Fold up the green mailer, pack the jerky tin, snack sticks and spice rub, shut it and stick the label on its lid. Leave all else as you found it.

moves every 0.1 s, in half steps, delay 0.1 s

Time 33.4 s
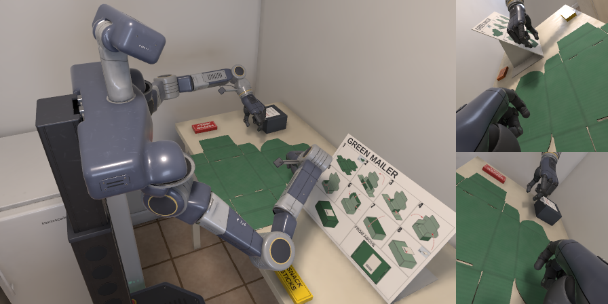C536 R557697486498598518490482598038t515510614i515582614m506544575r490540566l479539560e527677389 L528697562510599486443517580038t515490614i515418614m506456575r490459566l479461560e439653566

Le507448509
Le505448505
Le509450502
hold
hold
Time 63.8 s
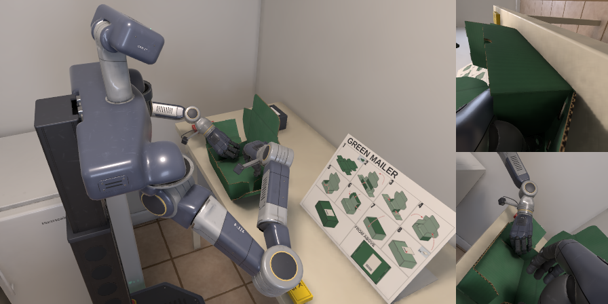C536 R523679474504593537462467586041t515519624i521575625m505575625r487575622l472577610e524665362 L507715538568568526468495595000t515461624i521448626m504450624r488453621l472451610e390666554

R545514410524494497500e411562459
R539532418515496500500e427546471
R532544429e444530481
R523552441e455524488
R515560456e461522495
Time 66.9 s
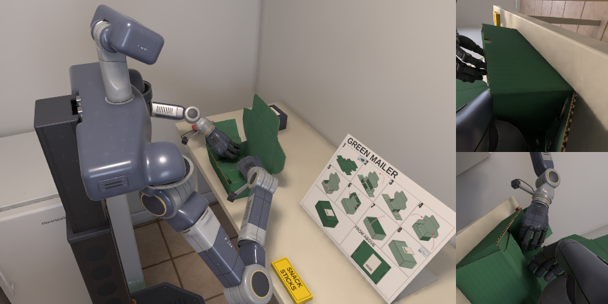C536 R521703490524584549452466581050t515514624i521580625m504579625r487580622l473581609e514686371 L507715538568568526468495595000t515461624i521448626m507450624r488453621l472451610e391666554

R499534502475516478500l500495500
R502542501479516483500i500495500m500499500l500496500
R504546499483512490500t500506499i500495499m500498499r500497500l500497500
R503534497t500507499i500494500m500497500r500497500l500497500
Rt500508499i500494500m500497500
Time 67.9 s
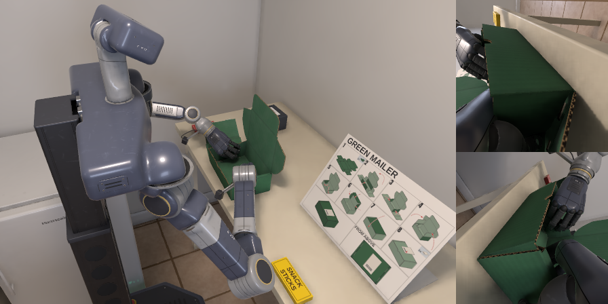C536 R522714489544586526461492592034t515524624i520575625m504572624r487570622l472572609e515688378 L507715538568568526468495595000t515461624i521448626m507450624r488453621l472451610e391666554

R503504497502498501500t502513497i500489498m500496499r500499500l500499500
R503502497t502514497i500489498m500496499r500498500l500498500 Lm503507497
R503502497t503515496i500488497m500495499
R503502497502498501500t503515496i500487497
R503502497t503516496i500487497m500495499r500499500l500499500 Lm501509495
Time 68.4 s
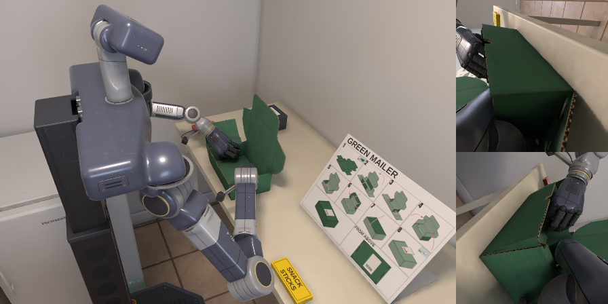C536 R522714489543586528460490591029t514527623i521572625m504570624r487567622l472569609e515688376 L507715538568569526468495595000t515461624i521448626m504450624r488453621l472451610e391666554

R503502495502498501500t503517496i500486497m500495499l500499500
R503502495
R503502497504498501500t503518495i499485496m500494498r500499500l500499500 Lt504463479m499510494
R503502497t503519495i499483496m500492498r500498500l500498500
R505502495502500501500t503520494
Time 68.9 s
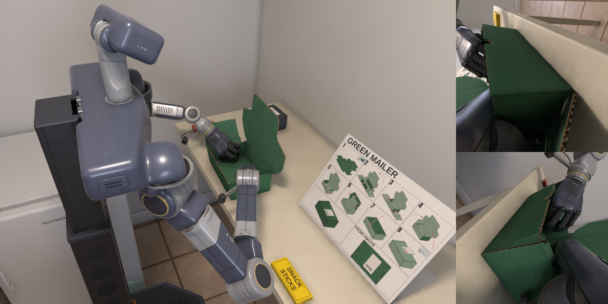C536 R523714488542586531458488590026t515529623i522571625m504569625r487566622l472568609e514688374 L507715538568569526468495595000t515461624i521448626m507450624r488453621l472451610e391666554

R505502496502498501500t504520493i499482495m500491497r501496499 Lm497511493
R505502496502498501500t504521493i499481495m501490497r501495498l500499500
R505502496504500501500t504522492i499481494
R505500496504500501500t504523492i499480494 Lm501509495
R505500495502498501500 Lm502508496
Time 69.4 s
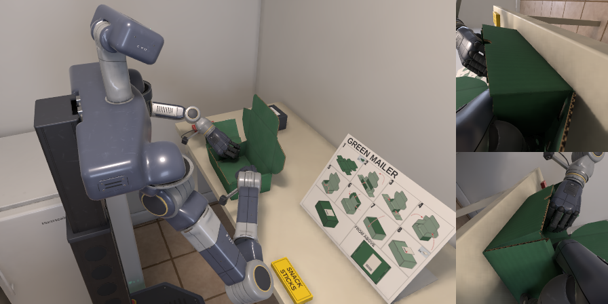C536 R523715488541585533458486590022t514532623i521569625m504567625r488564621l472566609e514688373 L507715538568569526468495595000t515461624i521448626m503451623r488453621l472451610e391666554

R505502495503498503500t505524491i499480494m500490496
R505502495t505525490 Lm500510494
R505502495504500501500t505526490i499479493m500489495
R505502495504498501500
R505500495t506526489i499478492m500488495r500495499 Lm502508495
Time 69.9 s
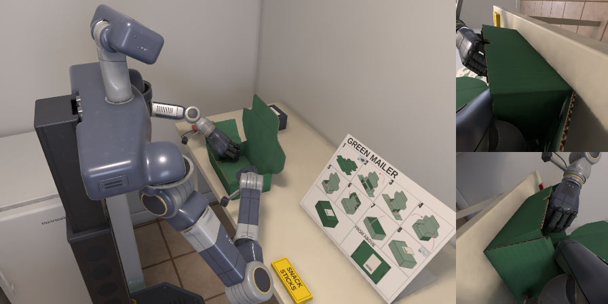C536 R523715487539585535457484589020t514533622i521569626m504567625r488565621l472566609e513687371 L507715538568569526468495595000t515461624i521448626m503451624r488453621l472451610e391666554

R507500494502500501500
R505500495t506527488i499476492r500494498
Lm500510494
Rt507528487i499476491m500487494r501493498
hold
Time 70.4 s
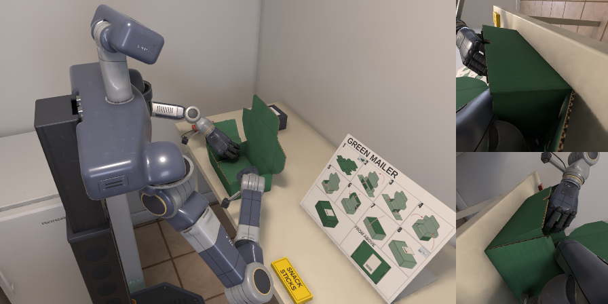C536 R524715487539585536456483588019t514534622i521568625m504567625r487565621l472566609e513687370 L507715538568569526468495595000t515461624i521448626m507450624r488453621l472451610e391666554

Lm497512493
hold
hold
Lm500509495
hold
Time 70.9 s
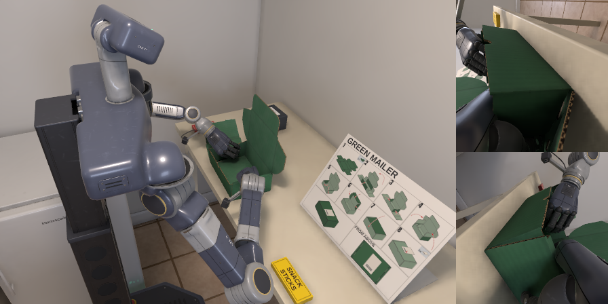C536 R524715487539585536456483588018t515534622i521568625m503566625r488564622l472566609e513686370 L507715538568569526468495595000t514461624i521448626m504451623r488453621l472451610e391666554

Lm502508496
L499508496498500501500
hold
hold
Lm500510494
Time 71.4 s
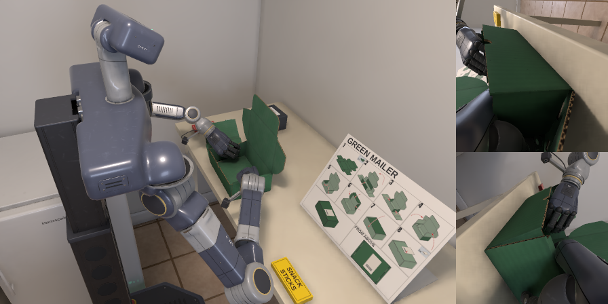C536 R524715487539585536456483588018t515534622i521568625m503566625r488564622l472566609e513686370 L507715538568569526468496595000t515461624i521448626m505450624r487453621l472451610e391666554

hold
hold
R503500495505498503500 Lm503507496
R505500495509496504500
R505500495509496504500t508527488i499476491m501487494
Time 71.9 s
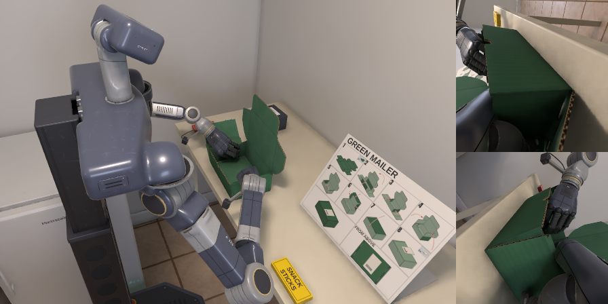C536 R524715487538585538455481587018t515535622i521568625m503566625r488564622l472566609e513686370 L507715538568569526468496595000t514461624i521448626m503450624r487453621l472451610e391666554

R505500495509496504500 Lm501509495
R505498495509496504500
R505498495509496504500t507526489r500492497
R505498495509496504500
R507498494509498504500e501490487
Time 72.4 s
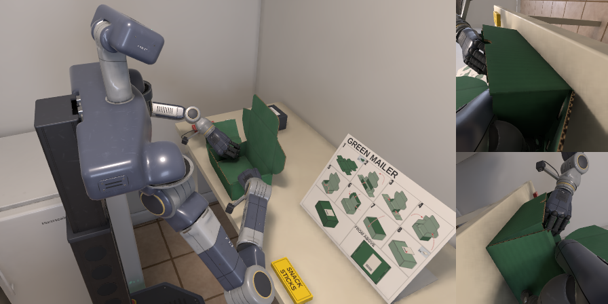C536 R524715486534583545451475584016t515536622i521568625m504566624r488564622l472566609e513684367 L507715538568569526468496595000t514461624i521448626m503450624r487453621l472451610e391666554

R507498494509498504500
R507498494509496504500
hold
hold
hold
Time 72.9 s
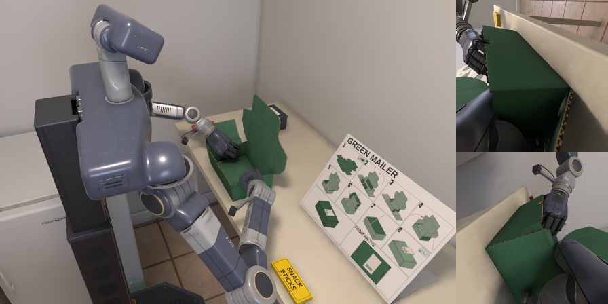C536 R525715486531582548450471582016t516535622i521567625m504565624r487564622l472566609e514682365 L507715538568569526468496595000t514461624i521448626m503450624r487453621l472451610e391666554

hold
Lt504464480i497527486
hold
Rt506525490
hold
Rt505519493i499483494m500490496r500494498
R500500500499502498500t502507498i500494498m500497499r500498499
R501500502491508496500t500499500i500501500m500501500r500501500l500501500
R499500504488510495500t500499500i500502500m500502500r500502500l500502500
R500500506486510494500t500499500 L498508501
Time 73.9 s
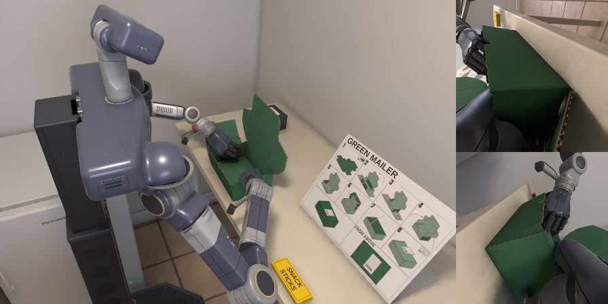C536 R525714486534583544452476584019t515534622i521569625m504567625r487565622l472566609e515682366 L507715537568569526468495595000t514461624i521448626m503450624r487453621l472451610e391666554

R500502506484510494500i500499500
R500502506486510494500 Lt503464480m502510494
R501502502490508495500t500496502i500499500m500501501 L498508501497502503500
Rt500501500i500497499m501500500r501498500l500499500 L500510500497502505500
R500500500500500500500t501506499i500495499m500498500 L500510500497500505500
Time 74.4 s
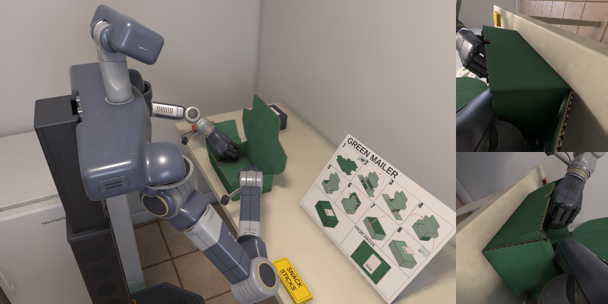C536 R525715487542586529459489590024t515531623i521570626m504568625r487566622l472567609e517685373 L507715537567569526468496595000t514461624i521448626m502451624r487453621l472451610e391666554

Rt500496501i500497500m500499500r500503500l500503500 L501512502497500505500
Rr500504500 L502512501496502507500
Rt499494501i500498500 L502512501496502507500r501504498
Ri500497500r500501500
Rt500499500
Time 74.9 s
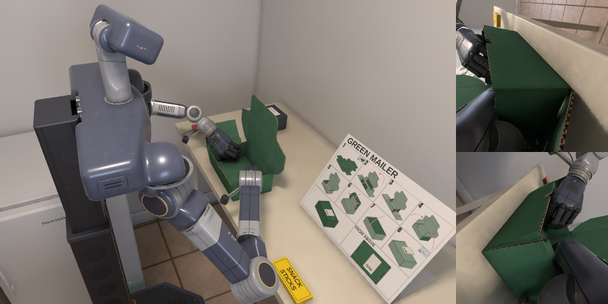C536 R525715487542586529459489590028t515526624i521570626m504568625r488569622l472570609e517685373 L507716537565572525469496595000t514461624i521448626m502451623r488453621l472451610e393665556

Ri500497499
Rt500501500i500496499
R502502499499500498500
R500504500501504489500
R498508499500506479500
R498508499501506475500
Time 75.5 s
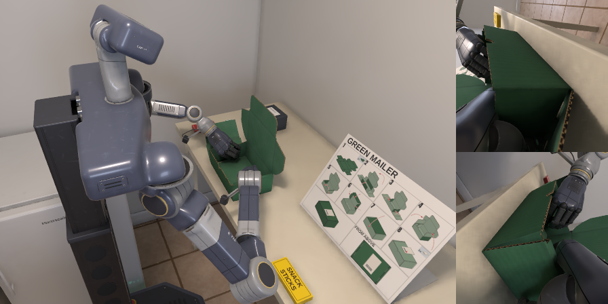C536 R525715487545584529459490591027t515526624i521568625m504568625r487569622l472570609e516686373 L507716537565572524469496595000t514461624i521448626m502451623r488453621l472451610e393665556

R498508499501506473500
R498510499501508473500
R498514499499506475500
R499516498499504482500i499497499 L502510501497500505500
R503516497 L502510501496500507500
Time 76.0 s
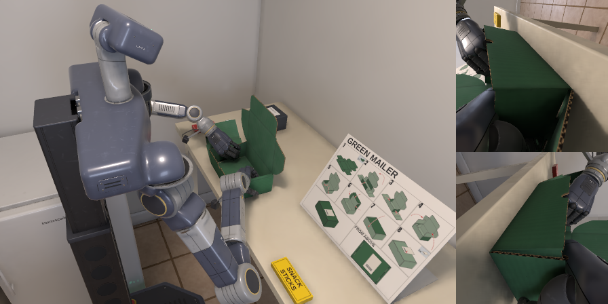C536 R525715487564573526464498593027t515526624i521568625m504568625r487569622l472570609e507694375 L507716538565572524469496595000t514461624i521448626m502451623r488453621l472451610e393665556

L502508501496500509500
L502508501496500509500
Lt503463480i497528485m503511494r501503499
hold
hold
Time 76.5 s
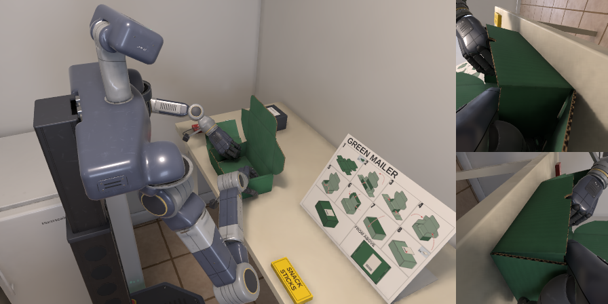C536 R524715487565572524465500594027t515526624i520567625m504568625r487569622l472570609e507695376 L507716538562575523469496595000t514461624i521448626m503451623r488453621l472451610e395663558

R505512496502498493500 L502510499501500496500m501510495
R503508497i501498500 L502510499505500488500
R503504497503500495500 L502508499506500484500
R503502497 L504510501508500483500e482528474
R501500498501498498500 L504512501507502481500e481532470
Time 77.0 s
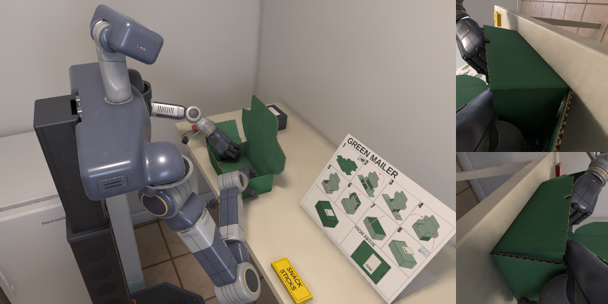C536 R524715487564573524465500594027t515526624i521568626m504568625r487569622l472570609e507694376 L507716538567569526468496595000t514461624i521448626m503450624r488452622l472451610e391667554

R501498498 L503514503509502481500t506462478i497525487m501508496r501505498e478542460
R502498499 L503516503506502484500e484540465
Le490532472
Ri499496499 L502522506502502493500
L502526506503502495500
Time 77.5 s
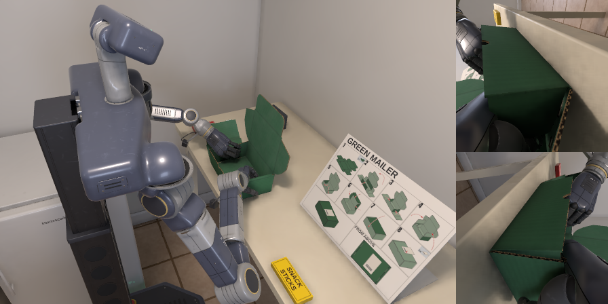C536 R524714487565572524465500594028t515526624i522569626m504568625r487569622l472570609e507694376 L508715537572564528467496594000t515460623i522448626m502450624r488452622l472451610e389669552

R502500499 L504528505501502496500
L505530505499502498500
Ri500496499 L506532507499502498500
L507532509499502498500
R504506501
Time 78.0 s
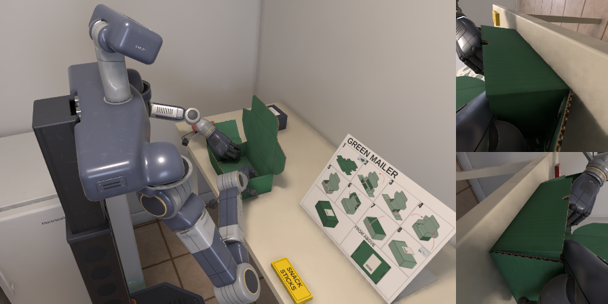C536 R524714486565572525464500593027t515526624i521568625m504568625r487569622l472570609e507694376 L508716537568568527468495595000t515460623i522447626m502450624r488453622l472451610e392667554

R505512503501500498500
R505516503503500495500
R506518500
R506518500499498496500
R508518500i500499500
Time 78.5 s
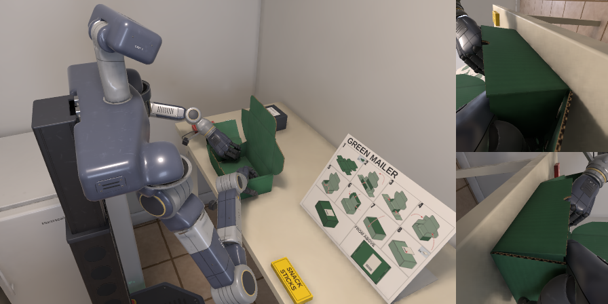C536 R524714487566571525465499594026t515526624i521566625m504568625r487569622l472570609e506695376 L508716537567569526468495595000t515460623i522447626m502450624r488453622l472451610e392666555

hold
hold
Rt500504500i501500500m500496500r500495500l501496500
Rt500505500i500501500m500495500l501495500
R510516499505498495500m500495500r500495500l500495500
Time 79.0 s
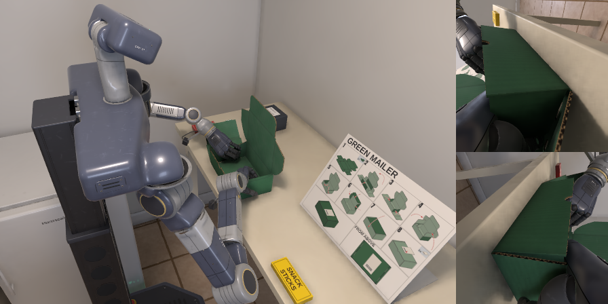C536 R524715487565572524465500594026t515526624i521567625m504567625r487568622l472570609e506694376 L508716537567569526468495595000t515460623i522447626m502450624r488453622l472451610e392666555

R510514497505496495500t500504500m500495500r500494500l500495500
R510514497503496495500t501507498i500496499m500498499r500497500l500497500
Rt502522492i500488497m500494497
R512514497505496495500t504535483i499481493m501490495
R510514497505494496500t505537481i499481493m501490495
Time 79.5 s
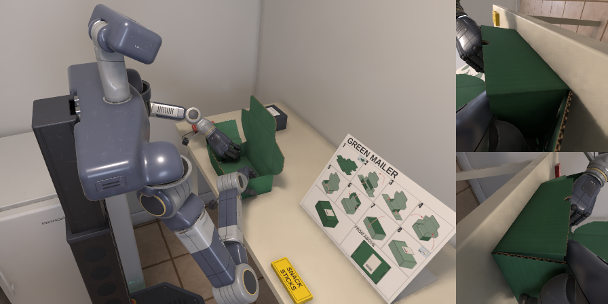C536 R524715486565572525465500594018t515531624i521565625m504563625r487561622l473563609e506694376 L508716537567569526468495595000t515460623i522447626m502450624r488452622l472451610e392666555

R510514497t505537481i499483494m501491497r500498500l500498500
hold
hold
R510514499508490498500
Rm500492496
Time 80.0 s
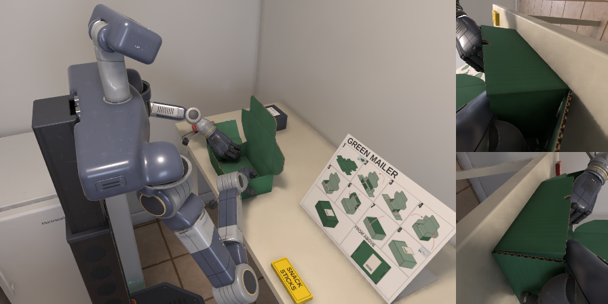C536 R524715486565572523466500594011t515534623i520560624m505560624r487560622l472561609e506694376 L508716537567569527468495595000t515460623i522447626m502450624r488452622l472451610e393666555

hold
R508514500
hold
hold
R508512500508488500500
R508510498507488504500
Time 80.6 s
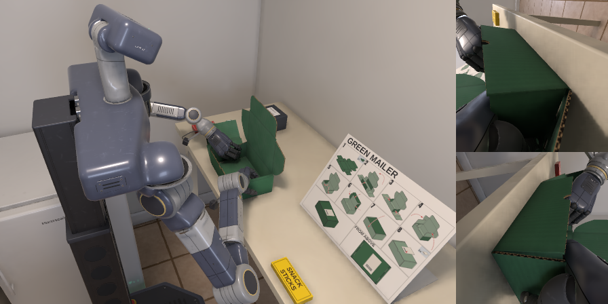C536 R525715486564573524466499594010t515534623i520560624m504559624r487559622l473561609e507694375 L508716537567569527468495594000t515460623i522447626m502450624r488452622l472451610e393666555

R510508497509486508500
R508506498509486510500r501495498
R508504498509488510500
R506504500507488510500
R506502500507488510500t505534482i500484493m500490496r500495498l500499500
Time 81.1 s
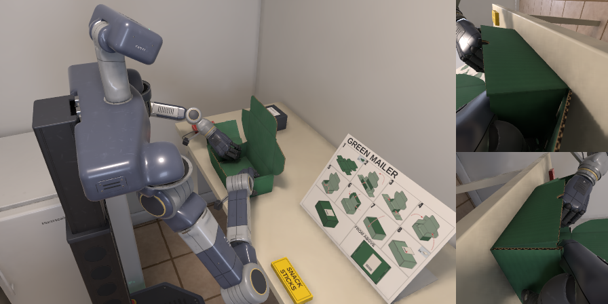C536 R525715485556578528461494592005t515537622i520557623m504558623r488558621l473561609e512689372 L508716537567569527468495594000t515460623i522447626m502450624r488452622l472451610e393666555

R504500501507488510500t505534482l500497500
Ri500485494m500491497
hold
Rl501498500
Rm501491496
Rt504532484i498487494m501492497
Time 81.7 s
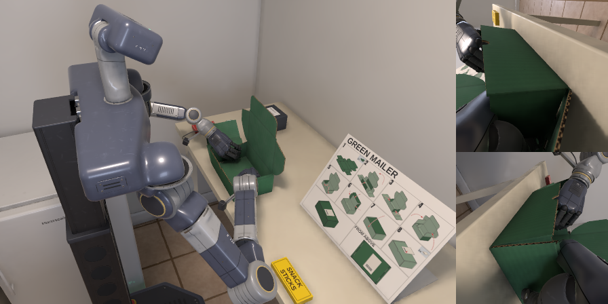C536 R525715485550580532458491590003t515538623i522556624m504557624r488557621l473559609e515684370 L508716537567569527467495594000t515460623i522447626m502450624r488452622l472451610e393666555

R501506504500502494500t503525489i498491496m501495498r500497499
R499512504498508484500t502518494i499495498m500497499r500498500l500498499
R499516504494510481500t501513495i500497498r500499500
R499520504492510479500t501510497i500498499m500497499r500498499l500499499
R500524506493512477500t501508497r501497499
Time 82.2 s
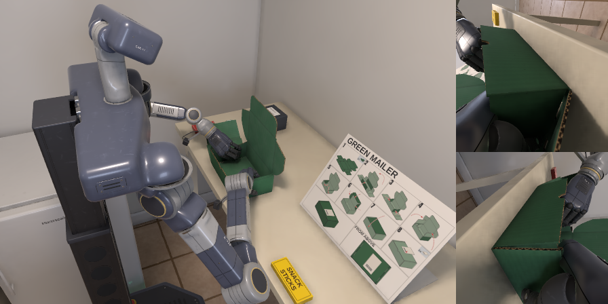C536 R525715485559577525463498593005t515538623i521558624m504558624r487559622l472558609e512689373 L508716537567569527468495594000t515460623i522447626m502450624r488452622l472451610e393666555

R502528506493512477500t501507498i500499500m500498500r500498499
R503526503494508481500t502507498m500499500
Rt502506498i501500500l500501500
R505524503
Rt502505498
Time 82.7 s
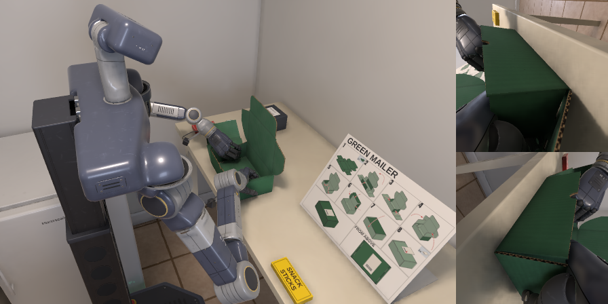C536 R525715485567572517470505595006t514537623i521558624m504558625r487558622l473558609e507695378 L508716537567569527468495594000t515460623i522447626m502450624r488452622l472451610e393666555

Rt502505499i500500501r501499500 L503528510
R505522503500498494500t502506498i500499500l500501500 L503526510500502492500t503473487i497519492m502506497r500503498
R505522503499496504500t503508498 L502520506t501492497i499506498m501502499r500501500
R507518502496496516500m500498499r500498499 L501512502498500494500t500501500i500499500m500499500r500499500l500499500
R509514502496496522500t503510497i499498499m500497499 L501504498t500502500i500497500m499498500r500498500l500497500
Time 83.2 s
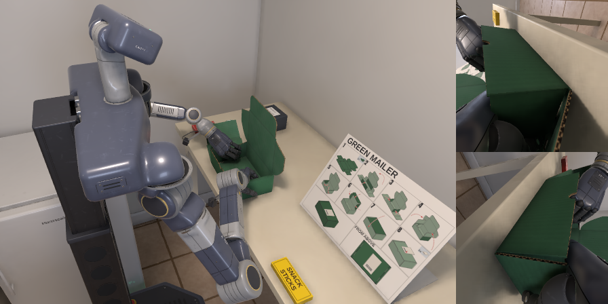C536 R524716485562576517469505595007t513536623i521558624m504558625r488558622l473560609e509694378 L508716537567569527467495594000t516461624i523447626m503450624r487452622l472451610e393666555

R509508504497494526500m500498499 L500496494498500494500t500502500i500495501m499496500r500496500l500496500
R507504502498494528500i500499500 L499488490499500496500t500503500i500495500m499495500r500494500l500495500
R504502501498494528500m500499500 L497476488496500501500t499506500i499493499m500493500r500489500l500490500
L491452492490500517500t499515500i499487499m501486501r501487500l500481500
R498504501 L486432496485500534500t499508500i499496499m501495501r500495500l500491500e535416548
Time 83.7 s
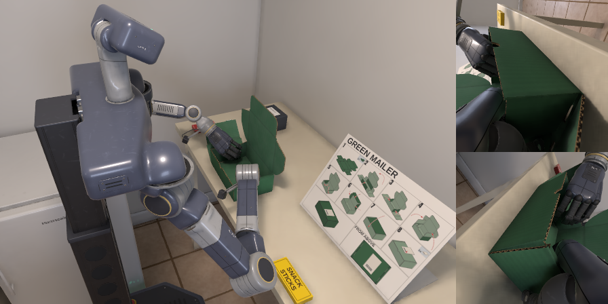C536 R525717485542589516464501593006t514537623i521558624m504558625r488558621l473560609e516687379 L507712536565572525467498594011t515467624i522440626m502443624r488443622l472443610e392665556

R498504501501500502500 L485420500479504537500t500511500i499491499m501489501r500488500l500490500e540414545
L484414502474506532500i500494499m501492500r500490500l501492499e533438528
L481410506468510528500t500504501i500493500r500490500e526460518
Rt501509498m500497499r500499500 L481416506467510522500m501496500r500495500e522472512
L488448503479506512500l500498500
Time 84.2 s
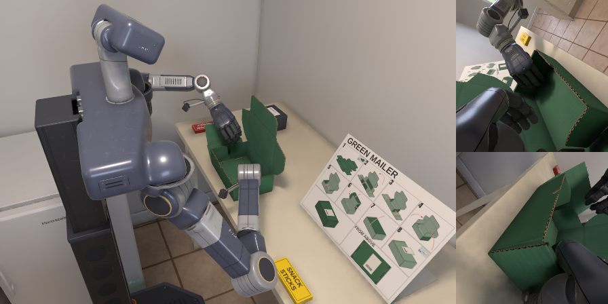C536 R525717485541590516464500593006t514537623i521558624m504558625r488558621l473560609e517687379 L502690536541591502472510595036t515480624i521428625m504429625r488428622l473426609e400646565

L496484501
hold
hold
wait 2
L500502500
hold
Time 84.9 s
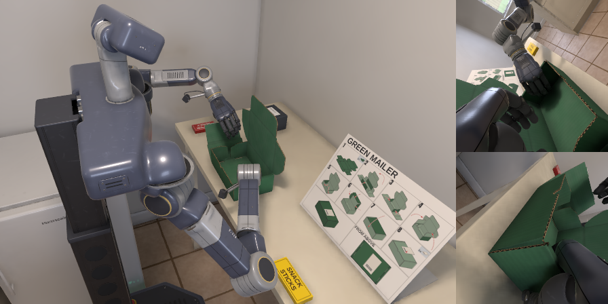C536 R525717485541590516464500593006t513537624i521558624m504558625r487558621l473560609e517687379 L501686536537593496473515595037t515479625i521428626m504428625r488427622l473425609e402644566

L498502499
hold
hold
L499496502498502501500
L491474527483502507500t500502500i500498500m500497501r500498500l500498500
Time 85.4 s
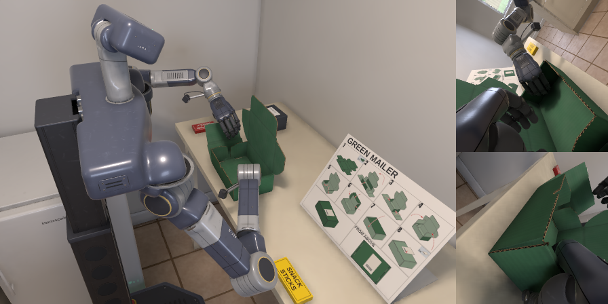C536 R525717485541590516464500593006t513537624i521558624m504558625r487558621l473560609e517687379 L501686536537593496473515595037t515479625i521428626m504428625r488427622l473425609e402645566

Rt500508497i500498499 L481452556468502513500m500497501
L475454580462504507500m500498500e516506504
L473472593464506498500e522516504
L472494599472506489500e526526503
L474512597481506485500e528524502
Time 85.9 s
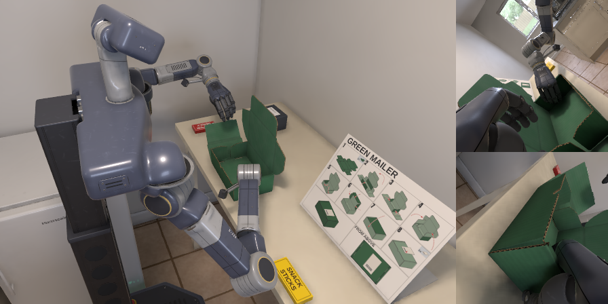C536 R525717485541590516464500593006t513537623i521558624m504558625r487558621l473560609e517687379 L495677554534589468476541588041t515481625i521426626m504425625r488425622l473423609e405647566

L473530587490504488500e530518504
L473542574e533512505
L477550557e533512505
L483556542e530514502
L491564521500500500500e527522499
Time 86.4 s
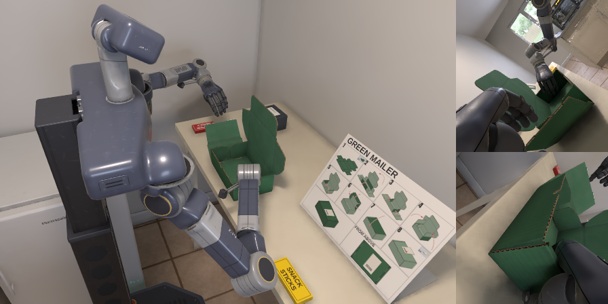C536 R525717485541590516464500593006t513537623i521558624m504558625r487558621l473560609e517687379 L489687575539583461481548585041t515481625i521426626m504425625r488425622l473423609e412652567

L498566501e520526498
L508558477493502498500e514532492
L514544463491504496500
L511524472493502498500
hold
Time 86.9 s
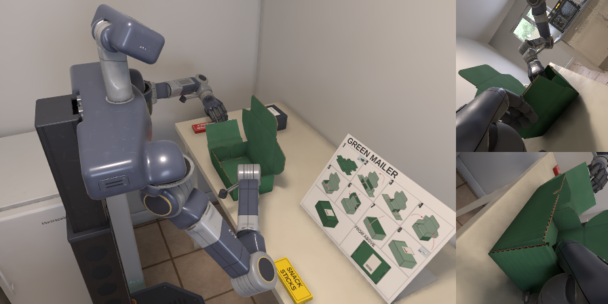C536 R525717485541590516464500593006t513537623i521558624m504558625r487558621l473560609e516687379 L490702572540580456484554583041t515481625i521426626m504425625r488425622l473423609e417660565

L499498496
hold
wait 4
L499496496
hold
hold
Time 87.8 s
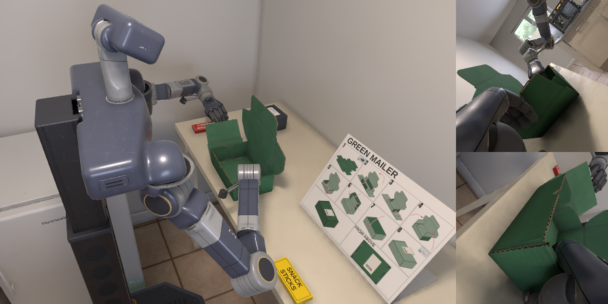C536 R525717485541590516464500593006t513537623i521558624m504558625r487558621l473560609e517687379 L490702571540580456483554583041t515481625i521426626m504425625r488425622l473423609e417661565

hold
L511490472493504496500t500507500i500493500m500493500r500493500l500495500
L523480443486506494500t500503500i500497500m500497500r500497500l500497500
L528478432482504495500t500509500i500491500m500491500r500491500l500491500e495520491
L526480432484504494500e498518492
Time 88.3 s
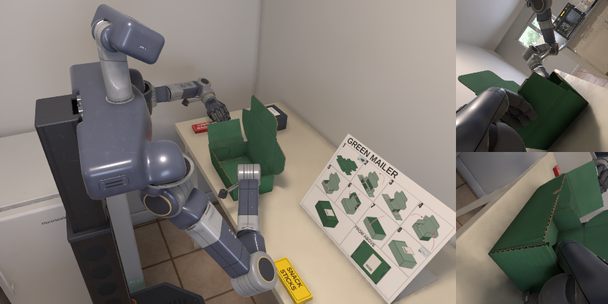C536 R525717485541590516464500593006t513537623i521558624m504558625r487558621l473560609e516687379 L494699563541576449487560579049t515485625i521421626m504421625r488421622l473420609e416663564

L526486432486504494500m500494500e499524490
L528492430488502495500t500500499i500501500m500498500r500500499l500501500e497526488
L528506430495502495500i500502500r500502500e496526487
L524516433503500497500t500497500i500503500m500503500r500503500l500503500e494524487
L524516439513496496500t501492500i500503500e487516489
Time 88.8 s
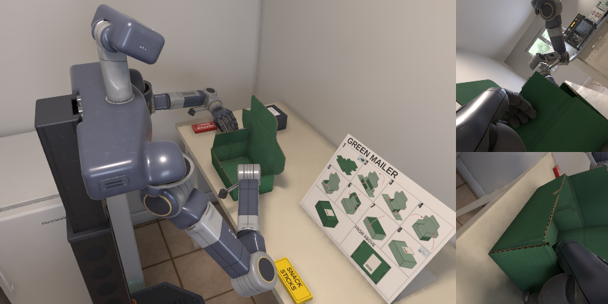C536 R525717485541590516464500593006t513537623i521558624m504558625r487558621l473560609e517687379 L501698545543569441492567573057t515489624i521419626m504416625r488417621l472415609e415669561

L521510444521494494500t501484498i500506499m500506499e479508491
L515508458528492496500t500501500i500499500m500501500e472496496
L507508475533488499500t500503500i500499500m500502500r500502500l500502500e466488499
L503510480535486498500t500503501i500498501e467484501
L502512485535486498500e467482501
